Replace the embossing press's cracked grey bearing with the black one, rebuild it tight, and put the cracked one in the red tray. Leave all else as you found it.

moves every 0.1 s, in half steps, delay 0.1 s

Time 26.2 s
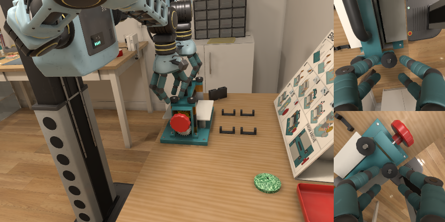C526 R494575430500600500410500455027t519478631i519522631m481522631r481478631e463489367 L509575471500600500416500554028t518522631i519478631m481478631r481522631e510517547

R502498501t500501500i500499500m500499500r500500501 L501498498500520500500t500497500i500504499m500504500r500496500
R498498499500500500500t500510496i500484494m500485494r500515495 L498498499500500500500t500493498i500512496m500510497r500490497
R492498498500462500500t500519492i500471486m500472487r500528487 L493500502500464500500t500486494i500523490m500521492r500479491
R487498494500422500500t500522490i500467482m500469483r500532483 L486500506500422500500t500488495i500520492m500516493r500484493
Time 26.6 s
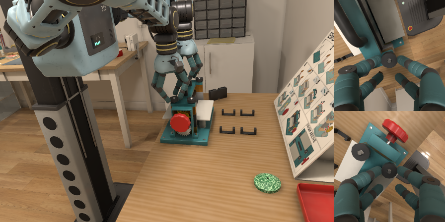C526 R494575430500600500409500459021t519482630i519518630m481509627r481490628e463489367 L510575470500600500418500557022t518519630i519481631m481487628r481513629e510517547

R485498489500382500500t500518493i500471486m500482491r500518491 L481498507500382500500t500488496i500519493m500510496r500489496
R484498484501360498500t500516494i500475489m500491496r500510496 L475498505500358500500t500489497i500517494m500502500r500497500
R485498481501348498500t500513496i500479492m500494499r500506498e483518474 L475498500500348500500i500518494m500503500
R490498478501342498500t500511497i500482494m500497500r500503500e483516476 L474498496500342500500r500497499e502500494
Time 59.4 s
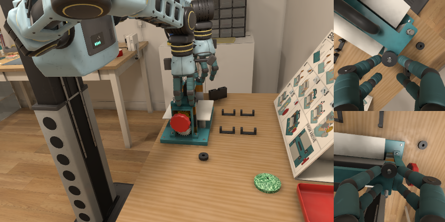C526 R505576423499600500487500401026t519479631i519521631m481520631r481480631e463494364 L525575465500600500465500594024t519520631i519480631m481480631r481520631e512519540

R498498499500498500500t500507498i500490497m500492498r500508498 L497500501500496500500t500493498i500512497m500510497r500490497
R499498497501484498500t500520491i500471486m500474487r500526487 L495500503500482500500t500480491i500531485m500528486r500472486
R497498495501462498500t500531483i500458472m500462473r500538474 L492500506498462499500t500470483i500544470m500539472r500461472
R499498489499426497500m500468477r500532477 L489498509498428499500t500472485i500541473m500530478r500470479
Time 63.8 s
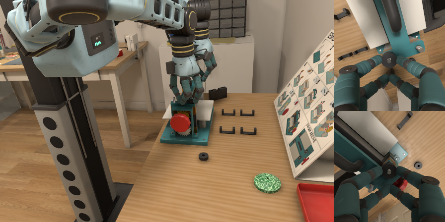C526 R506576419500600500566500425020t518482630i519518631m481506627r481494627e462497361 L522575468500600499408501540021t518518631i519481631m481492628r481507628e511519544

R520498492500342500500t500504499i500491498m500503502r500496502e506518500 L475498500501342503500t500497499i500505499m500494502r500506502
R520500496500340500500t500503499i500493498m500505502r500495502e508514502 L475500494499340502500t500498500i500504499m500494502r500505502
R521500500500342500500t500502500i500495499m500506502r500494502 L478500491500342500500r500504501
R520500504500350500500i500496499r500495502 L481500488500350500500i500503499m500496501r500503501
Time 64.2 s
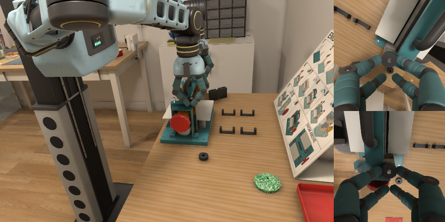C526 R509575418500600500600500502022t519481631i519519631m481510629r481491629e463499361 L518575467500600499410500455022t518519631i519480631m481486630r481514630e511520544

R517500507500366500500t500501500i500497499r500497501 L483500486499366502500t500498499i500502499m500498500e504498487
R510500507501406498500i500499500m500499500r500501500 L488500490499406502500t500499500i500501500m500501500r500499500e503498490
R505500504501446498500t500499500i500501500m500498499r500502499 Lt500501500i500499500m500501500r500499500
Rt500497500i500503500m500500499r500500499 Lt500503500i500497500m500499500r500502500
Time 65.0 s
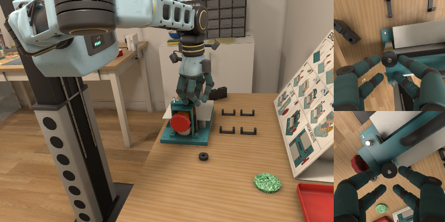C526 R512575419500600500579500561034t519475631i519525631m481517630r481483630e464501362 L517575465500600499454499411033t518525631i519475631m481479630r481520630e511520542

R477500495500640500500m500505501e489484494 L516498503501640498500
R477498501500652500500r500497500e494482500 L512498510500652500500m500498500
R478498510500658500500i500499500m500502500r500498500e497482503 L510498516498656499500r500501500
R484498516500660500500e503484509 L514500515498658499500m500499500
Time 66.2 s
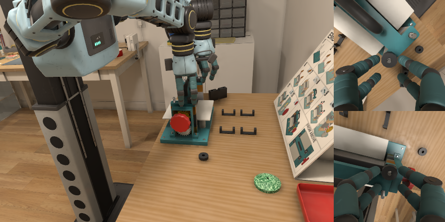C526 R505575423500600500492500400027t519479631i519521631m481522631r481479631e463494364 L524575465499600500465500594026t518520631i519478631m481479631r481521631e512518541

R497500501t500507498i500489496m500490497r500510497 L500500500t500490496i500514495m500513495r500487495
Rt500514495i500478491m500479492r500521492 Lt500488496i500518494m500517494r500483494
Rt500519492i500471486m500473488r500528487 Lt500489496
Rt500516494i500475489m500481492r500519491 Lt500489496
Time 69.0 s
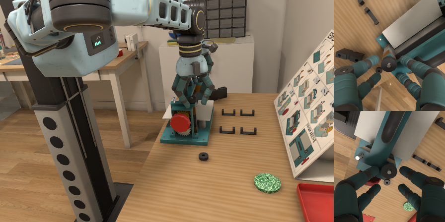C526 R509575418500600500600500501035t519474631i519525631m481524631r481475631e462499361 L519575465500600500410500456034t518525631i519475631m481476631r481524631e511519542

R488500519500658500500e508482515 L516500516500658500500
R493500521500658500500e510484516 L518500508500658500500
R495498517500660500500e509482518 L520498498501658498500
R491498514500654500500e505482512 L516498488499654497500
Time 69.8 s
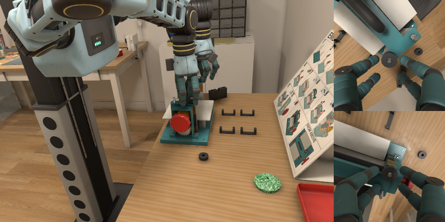C526 R505575423500600500496500400031t519477631i519524631m481523631r481477631e463493365 L524575465500600499461500592030t518523631i519476631m481477631r481523631e511518541

R496500501500512500500t500501500i500499500m500499500r500501500 L498500499t500497500i500504500m500504500r500497500
R497500497500482500500t500508498i500489497m500489497r500511497 L497498503501482498500t501493498i500510497m500510497r500489497
R499500491500442500500t500515494i500478491m500478491r500522491 L495498509500442500500t501485494i500521492m500521492r500478491
R500498485500402500500t500518492i500473488m500474488r500526488 L489498513500402500500t500485494i500522491m500521491r500478490
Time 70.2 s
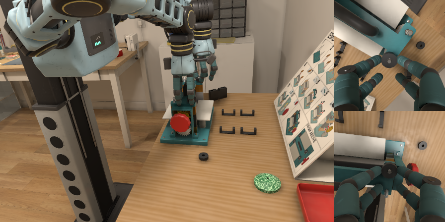C526 R505575423500600500492500400022t519481631i519519631m481516630r481483630e463494364 L524575465500600500465500594022t518519631i519480630m481484630r481516630e511519541

R504498480500370500500t500514494i500478490m500484493r500516493e492516485 L484498516500370500500t500486495i500520492m500514494r500486493
R507498479500354500500t500511496i500482493m500496499r500504499e492514485 L481498515500354500500t500490497i500516495m500503500r500497500
R512498481500346500500t500508498i500486496m500500501r500500501e495516488 L477498512500346500500t500492498i500512496m500499501r500501501
R516498484500342500500t500507499i500489497m500502502r500498502e499516491 L475498507499342502500t500494499i500509498m500497502r500504502
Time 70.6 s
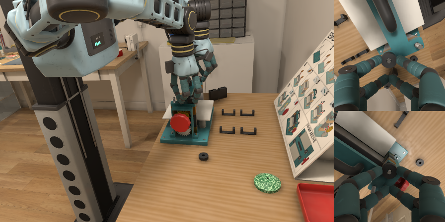C526 R505575420500600500557500418020t519482630i519519630m481506626r481494626e462496362 L522575467500600499413501550020t519518630i519481630m481493627r481506627e511519544

R520498490500340500500t499506499i500491498m500504502r500496502 L474498502499342502500t500496499i500507498m500495502r500505502
R521500494500340500500t499505499i500494498m500505502r500495502 L475498498499340502500t500497499i500505499m500494502r500506502
R521500498500340500500t500504499i500495499m500506502r500494502 L477500493501340503500t500498500i500504499m500494502r500506502
R520500502500346500500t500503499i500496499m500506502r500494502e512516508 L478500489501346503500m500495502r500505502e501500490
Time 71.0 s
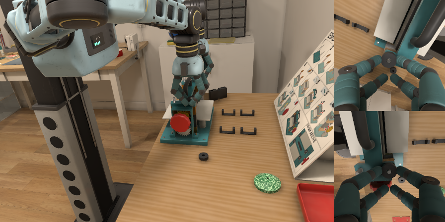C526 R509575418500600500600500491022t518481631i519519631m481510629r481490629e462500361 L519575468500600499406500465022t518519631i519480631m481488629r481511629e511520544

R519500506501356498500i500497499m500505501e513510511 L481500486499356502500i500503499m500496501r500504501
R514500509501384498500t500501499i500498499m500501500r500499500 L487500489500386500500t500499499i500501499m500499500r500501500
R508500507501426498500t499500500i500499500m500497499r500503499 L492500493500428500500t500500499i500501500m500502499r500498499
Rt500498500i500502500m500499499r500501499 Lt500502500i500498500m500501499r500499499
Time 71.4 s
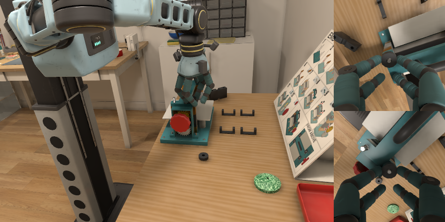C526 R512575419500600500579500562023t519481631i519520631m481515630r481486630e464501362 L516575465500600499454499411023t518519631i519480631m481484630r481514630e511520542

R499500502498488499500t500496500i500504500m500502499r500498499 Lt500504500i500496500m500498499r500502499
R496500499498518499500t500494500i500507500m500508501r500492501 L504498499500518500500t500506500i500494500m500493501r500508501
R491498495500558500500i500505500m500510501r500490501 L513498498500558500500m500492501r500510501
R485498493500600500500t500498500i500502500m500509502r500491502 L519498500500598500500t500502500i500498500m500492502r500508502
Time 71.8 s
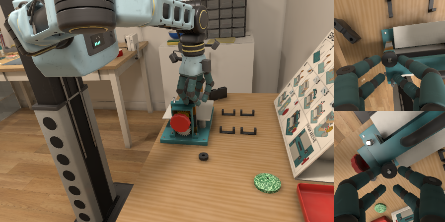C526 R512575419500600500576500565032t519476631i519524631m481517629r481483629e464501362 L516575465500600499458499409032t518524631i519476631m481482630r481517629e511520542

R479498493500630500500e488486492 L516498501500630500500r500506501
R475500498500648500500 L513498506499646497500
R477498505500656500500r500498500 L511500512499654497500
R481498513500658500500m500501500 L512500516499656497500m500499500
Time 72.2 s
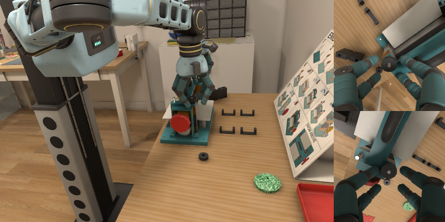C526 R509575418500600500600500501035t519475631i519525631m481524631r481476631e462499361 L519575465500600500410500456034t518525631i519474631m481476631r481524631e511519542

R488498519500660500500m500501500r500499500e506484513 L515500513500658500500
R491500520500660500500e511484518 L518498508500658500500
R494500519500660500500e509480518 L520498498500660500500
R489498513501654498500e504480514 L518498491499654497500
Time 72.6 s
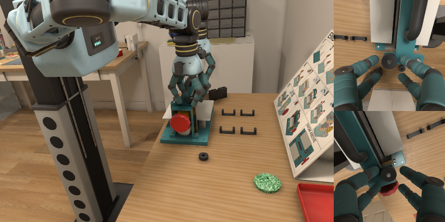C526 R507575421500600500565500424035t519475631i519525631m481525631r481475631e463496364 L522575467500600500409500541034t518525631i519474631m481475631r481525631e511519543

R481498513501644498500e499480508 L513500485499644497500
R478498510501614498500t500505500i500495500m500495500r500505500e498484506 L509500486501614498500t500495500i500505500m500505500r500496500
R483500507500570500500 L503500490500572500500
Rt500505500i500495500 L499498496500534500500t500495500m500505500
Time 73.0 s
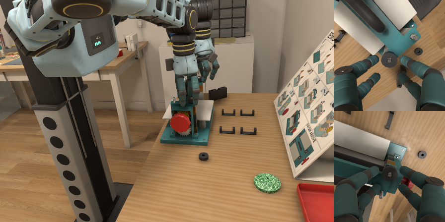C526 R505575423500600500496500400031t519477631i519524631m481523631r481477631e463493365 L524575465500600500461500592030t518523631i519476631m481477631r481523631e511519541

Rt500503499i500495499m500496499r500505499 Lt500497500i500504500m500503500r500496500
R497498501t500512496i500481494m500482494r500518494 Lt500493498i500510497m500510497r500491498
Rt500519492i500471487m500472487r500528487 Lt500486495i500521492m500521492r500480493
Lt500483493i500525489m500524489r500476490
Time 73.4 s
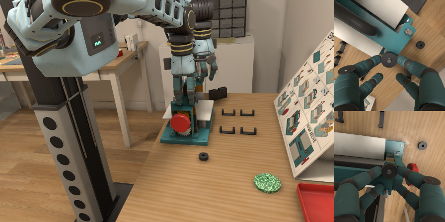C526 R505575423500600500487500401021t519482630i519519631m481513629r481488629e463493365 L524575465500600499469500595022t518519631i519480631m481484630r481517630e512519541

Rt500515495i500476490m500488495r500511495 Lt500486494i500521491m500515493r500486493
Rt500511497i500482493m500496499r500504499 Lt500488496i500517494m500504499r500496499
Rt500508498i500486495m500500501r500500501 Lt500492498i500513496m500499501r500501501
Rt500506499i500490497m500503502r500497502 Lt500494499i500509497m500496502r500504502
Rt500504499i500492498m500505502r500495502 Lt500495499i500507498m500495502r500505502
Rt500503499i500494498m500506502r500494502 Lt500496499i500505499m500494502r500506502
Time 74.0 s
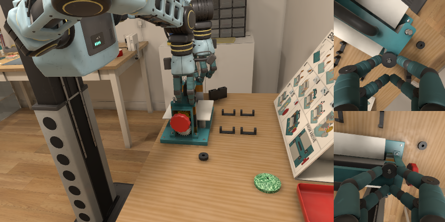C526 R505575423500600500487500401021t519482631i519519631m481508628r481492628e463493365 L524575465500600499469500595021t518519631i519481631m481493627r481509628e511519541

Rt500503499i500495498m500506502r500494502 Lt500497499i500504499m500494502r500506502
Rt500502500i500496499m500505502r500495502 Li500504499m500495502r500505501
Rm500504501r500496501 Lt500498499i500503499m500496501r500504501
Rt500501500i500496499m500503501r500497501 Lt500498500m500497501r500503501
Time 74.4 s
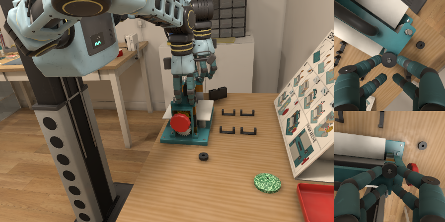C526 R505575423500600500487500401023t519481631i519520631m481514630r481486630e463493365 L524575465500600499469500595022t518519631i519480631m481486630r481515630e511519541

R498498499500494500500i500497499m500503500r500497500 L497500501500494500500t500497499i500504499m500499500r500501500
R497498495500462500500 L496500505500462500500t500494499i500508498m500504499r500496499
R497498489500424500500m500502500r500498500 L493500510500422500500
R501498484500386500500 L487500515500384500500
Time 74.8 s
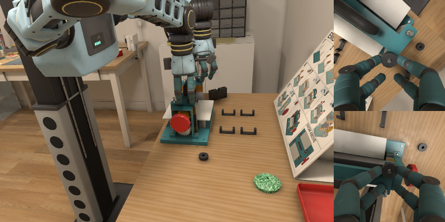C526 R505575422500600500504500400023t519481631i519520631m481517630r481483630e463494364 L524575466500600499454500589022t518519631i519481631m481487629r481514629e511519541

R504498480500362500500t500503499i500494499m500498500r500502500e492516485 L482500515500360500500t501496499i500506498m500501500r500499500
R511500480500348500500t500504499i500492498m500496499r500504499e495518488 L479500514500350500500i500505499m500498501r500502501
R514498481500342500500t500505499i500491498m500495499r500505499e497516491 L476500509501344503500t500497499i500504499m500497501r500503501e497498510
R519498487500340500500i500493497m500497499r500503499e502518494 L473500504501342503500t500498499i500503499m500496501r500504501
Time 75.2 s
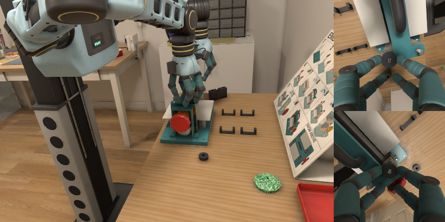C526 R506575419500600500573500432022t519481631i519520631m481514630r481486630e462497362 L521575468500600499405500530022t519519631i519480631m481487630r481514630e511519544

R520498490500340500500t500503499i500494498m500499500r500501500e505518497 L475500500501342503500
R522500497500340500500i500495499m500502501r500498501e510516503 L475500494500342500500m500497501
R523500501500342500500t500502499i500496499m500503501r500497501e511516506 L478500491500342500500i500503500r500502501
R519500506500350500500i500497499m500503501e512512508 L481498488500350500500t500496500i500506499m500501500r500499500
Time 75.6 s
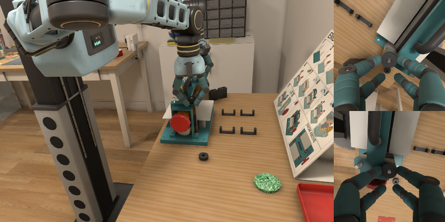C526 R510575418500600500599500513023t519481631i519519631m481514630r481486630e463499362 L518575467500600499416500446023t518519631i519480631m481484631r481517630e511519544

R516498509500366500500t500502499i500498499 L483498486499366502500t500497499i500505499m500502499r500498499
R510498507500406500500t500501500i500499500m500499500r500501500 L488500490499406502500t500499499i500502499m500501499r500499499
Rt500499500i500501500m500499500r500501500 Lt500501500i500499500m500498500r500501500
Rt500497500i500503500m500502500r500498500 L496500499500478500500t500504500i500496500m500495501r500505501
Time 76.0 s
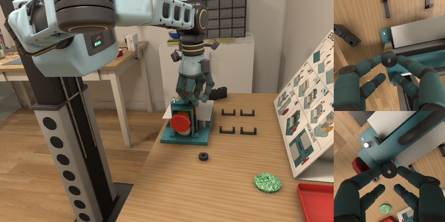C526 R512575419499600500574500567024t519480631i519520631m481515630r481485630e464501363 L516575465500600499460499408024t518520631i519480631m481485630r481516630e511520542

R497500501501500498500t500495500i500505500m500505500r500495500 L500498500500500500500t500505500i500494500m500493501r500507501
R492500498501538498500t500494500i500506500m500508501r500492501 L509498499500538500500
R487500494500578500500t500497500i500503500m500507501r500493501 L518498497500578500500i500498500m500494500r500505500
R482498492500616500500m500506501r500494501 L519500500501616498500
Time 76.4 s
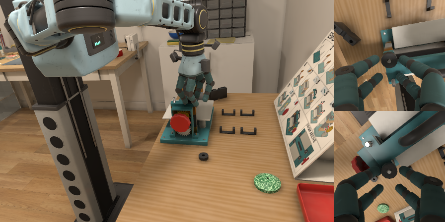C526 R512575419500600500583500556035t519475631i519526632m481521631r481479631e464501362 L517575465499600499448499414033t518524631i519474631m481479631r481522631e511520542

R478498495500640500500e489484494 L516500503501640498500m500497500r500502500
R479498502500652500500m500502500 L512500510499652497500m500498500
R478498510500658500500 L510498516498656499500r500501500
R484498516500660500500 L513498517498658499500
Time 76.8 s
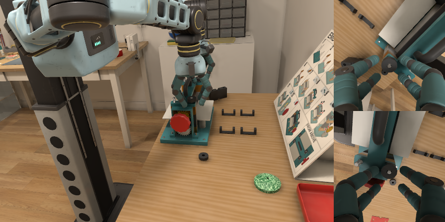C526 R509575418500600500598500480035t519475631i519526631m481524631r481476631e462498361 L520575466500600499403500477033t518525631i519475631m481476631r481524631e511520542

R489500522500660500500e508480515 L517498512501658498500
R494500519500658500500 L518500502501658498500
R493500517500656500500 L519500493501656498500
R486498512500650500500 L514498488500648500500
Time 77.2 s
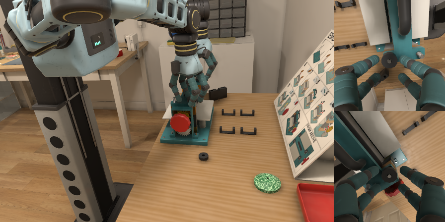C526 R507575421500600500547500412035t519475631i519526631m481525631r481475631e463496364 L523575467500600500420500559033t518525631i519475631m481475631r481525631e511519543

R479498512500634500500t500505500i500494500m500495500r500505500 L511498485500634500500t500495500i500505500m500504500r500496500
R480498508500594500500e498484506 L506498489498594499500
Rt500505500i500494500m500495500r500505500 Li500505500m500504500
Rt500504499i500493498m500494498r500506498 Lt500499500i500501500m500501500r500499500
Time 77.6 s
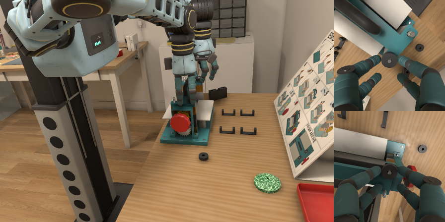C526 R505575423500600500489500401025t519479631i519521632m481520631r481480631e463493365 L524575465499600499467500594025t518521631i519479631m481479631r481521631e511519541

R497498501500500500500t500511496i500483493m500483494r500517494 L497500501501500498500t500493498i500512496m500511497r500489497
R497500495500464500500t500513495i500480492m500481492r500519492 L494500504500464500500t500484494i500525489m500524490r500476490e500496500
R497498489500422500500m500485494r500515494 L491498510500422500500t500477490i500534482m500533483r500467483
R501498484500384500500t500510497i500484494m500495498r500505498 L487498515500384500500t500481491i500529485m500522488r500478488
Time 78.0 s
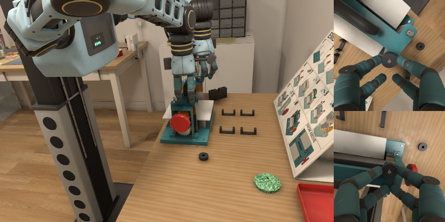C526 R505575422500600500503500400021t519482630i519519631m481506626r481494626e463494364 L524575466500600499454500589020t518518630i519482630m481495625r481506625e511519541

R504498480500360500500t500507498i500487496m500500501r500500501 L482498515500360500500t500483494i500525489m500510496r500490496
R511498480500348500500t500505499i500490497m500503502r500497502e494518486 L479498514502348501500t500487496i500520493m500504499r500496499
R514498481501342498500t500504499i500492498m500504502r500496502e497516491 L476498509499344502500t500490497i500516494m500501500r500499500
R519498487501340498500t500503499i500494498m500506502r500495502e501514496 L475498505499342502500t501492498i500513496m500498501r500502501
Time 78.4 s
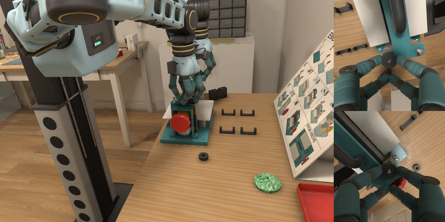C526 R506575419500600500573500432022t519481631i519519631m481508628r481492628e462497362 L521575468500600500405500530020t518518630i519481631m481494626r481506626e511519544

R520500492500340500500t500502500i500495499m500506502r500494502e505518497 L475498500499342502500t501494499i500510497m500496502r500504502
R522500497500340500500i500496499m500505502r500495502e510518503 L475498494499340502500t501496499i500508498m500494503r500506503
R521500500500342500500m500504501r500496501e513516506 L476500490501342503500t500496499i500506498m500493502r500507502e505498491
R519500506500350500500i500497499 L479500487501350503500t500497499i500505499m500494502r500506502
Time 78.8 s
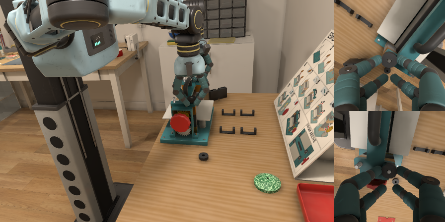C526 R510575418500600500599500513023t519481631i519519631m481514630r481486630e462499361 L518575467500600499416500446022t519519631i519481631m481489629r481511629e511520544

R517500507498366499500t500501499i500498499 L483500486502366501500t500498499i500504499m500497501r500503501
R510500507498406499500t500501500i500499500m500499500r500501500 L488500490500406500500t500499500i500502500m500501500r500499500
Rt500499500i500501500m500499500r500501500 L494500494500448500500t500501500i500499500
R501498503501478498500t500497500i500503500m500502500r500498500 L496500499t500503500i500497500m500500499r500500499
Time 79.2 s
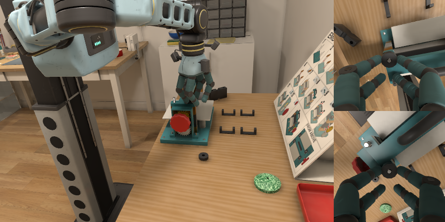C526 R512575419500600499575501567024t519480631i519520631m481515630r481486630e464501363 L516575465500600500461500408023t519520631i519480631m481487629r481513629e511520542

R497498501501500498500t500494500i500505500m500505500r500495500 L500500500500500500500t500505500i500495500m500497500r500503500
R492498498500538500500t500494500i500505500m500508501r500491501 L509498499500538500500t500507500i500494500m500491501r500509501
R487500494500580500500t500497500i500503500m500508501r500492501 L517498499500578500500t500504500i500497500m500490502r500510502
R481500494500616500500r500494501e491488495 L519498500500616500500t500501500
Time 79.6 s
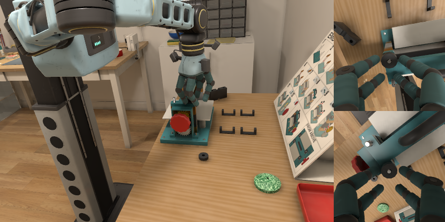C526 R512575419500600500583500556035t519474631i519525631m481521630r481479631e464501362 L517575465500600500448500414035t519526631i519474631m481481630r481519630e511520541

R478500495500640500500e489484494 L515498505499640497500m500495501r500505501
R477498501500652500500r500498500e492478499 L512498510499652497500m500497501
R478498510500658500500m500501500 L510498516499656497500m500498500r500502500
R484498516500660500500r500499500 L514500515500658500500
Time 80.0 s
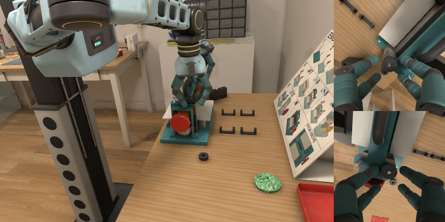C526 R508575418500600500598500480035t519475631i519525631m481524631r481476631e462498362 L520575466500600500403500477034t519525631i519474631m481476631r481524631e511519542

R491498522500660500500 L517500512500658500500
R494498519501658498500e509482518 L520500502500658500500
R493498515501656498500e506480514 L519500493498658499500
R486500512501648498500e501478511 L514498488499650497500
